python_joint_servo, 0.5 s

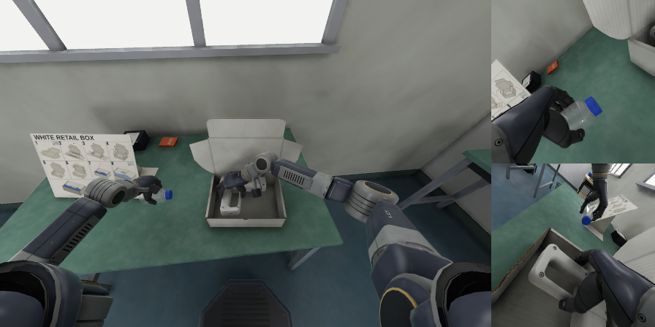R joints 21 61 -88 73 88 -51 -44, 477 56 842, 0 5 -100, 6 100 5, 74, tips 15 4 125, 24 93 125, 6 93 125, -10 43 56, -22 42 51. L joints 90 60 -99 104 44 -55 26, 460 364 868, 0 0 -100, -100 -7 0, 43, tips 15 -17 124, 21 -75 125, 4 -75 126, -12 -74 122, -28 -74 109. Torso joints 592. Base. Head 0 48. Camera 113 1 1451, 67 0 -75, 0 -100 0
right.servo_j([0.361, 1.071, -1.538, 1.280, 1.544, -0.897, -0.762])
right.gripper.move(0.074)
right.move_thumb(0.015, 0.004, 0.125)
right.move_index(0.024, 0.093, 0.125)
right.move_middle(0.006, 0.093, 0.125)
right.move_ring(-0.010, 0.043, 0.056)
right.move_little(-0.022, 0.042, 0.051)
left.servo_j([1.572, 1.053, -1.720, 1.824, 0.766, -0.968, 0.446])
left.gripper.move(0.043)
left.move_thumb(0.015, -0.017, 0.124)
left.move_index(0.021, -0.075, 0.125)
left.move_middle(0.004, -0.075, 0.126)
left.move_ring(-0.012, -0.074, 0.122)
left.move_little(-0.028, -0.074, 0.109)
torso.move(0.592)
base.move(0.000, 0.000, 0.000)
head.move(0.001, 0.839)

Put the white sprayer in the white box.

right.servo_j([0.342, 0.995, -1.559, 1.194, 1.538, -0.842, -0.853])
right.gripper.move(0.059)
right.move_thumb(0.016, 0.033, 0.121)
right.move_index(0.023, 0.077, 0.126)
right.move_middle(0.005, 0.079, 0.124)
right.move_ring(-0.011, 0.043, 0.056)
right.move_little(-0.021, 0.041, 0.052)
left.servo_j([1.573, 1.054, -1.719, 1.825, 0.767, -0.970, 0.446])
left.gripper.move(0.028)
left.move_thumb(0.014, -0.038, 0.119)
left.move_index(0.021, -0.064, 0.124)
left.move_middle(0.004, -0.071, 0.125)
left.move_ring(-0.012, -0.071, 0.122)
left.move_little(-0.028, -0.072, 0.109)
